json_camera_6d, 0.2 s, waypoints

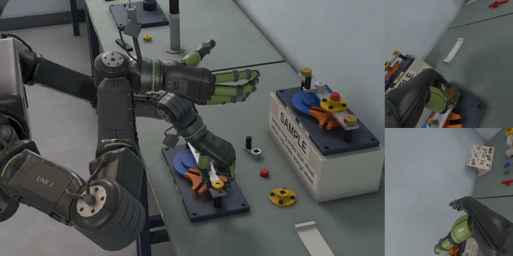R 72 -126 1194, 75 -40 53, 65 57 -50, 96, tips 15 -12 123, 21 106 124, 4 106 125, -13 107 122, -28 104 102. L 60 136 1528, 1 84 54, -97 -13 22, 13, tips 15 -28 124, 15 -67 125, 6 -44 70, -10 -42 62, -22 -41 56. Base. Camera 1027, -1 -84 -54
{"right": {"position": [0.072, -0.126, 1.194], "rotation": [0.103, -0.720, -0.686, 0.652, 0.569, -0.500], "gripper": 0.096, "thumb": [0.015, -0.012, 0.123], "index": [0.021, 0.106, 0.124], "middle": [0.004, 0.106, 0.125], "ring": [-0.013, 0.107, 0.122], "little": [-0.028, 0.104, 0.102]}, "left": {"position": [0.060, 0.136, 1.528], "rotation": [-0.255, 0.525, -0.812, -0.967, -0.127, 0.221], "gripper": 0.013, "thumb": [0.015, -0.028, 0.124], "index": [0.015, -0.067, 0.125], "middle": [0.006, -0.044, 0.070], "ring": [-0.010, -0.042, 0.062], "little": [-0.022, -0.041, 0.056]}, "base": [0.000, 0.000, 0.000]}

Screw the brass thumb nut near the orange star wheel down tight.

{"right": {"position": [0.073, -0.126, 1.194], "rotation": [0.102, -0.721, -0.685, 0.652, 0.568, -0.501], "gripper": 0.096, "thumb": [0.015, -0.012, 0.123], "index": [0.021, 0.106, 0.124], "middle": [0.004, 0.106, 0.125], "ring": [-0.013, 0.107, 0.122], "little": [-0.028, 0.104, 0.102]}, "left": {"position": [0.060, 0.135, 1.528], "rotation": [-0.247, 0.526, -0.814, -0.969, -0.125, 0.214], "gripper": 0.000, "thumb": [0.009, -0.044, 0.121], "index": [0.021, -0.052, 0.121], "middle": [0.006, -0.044, 0.070], "ring": [-0.010, -0.042, 0.060], "little": [-0.022, -0.041, 0.056]}, "base": [0.000, 0.000, 0.000]}
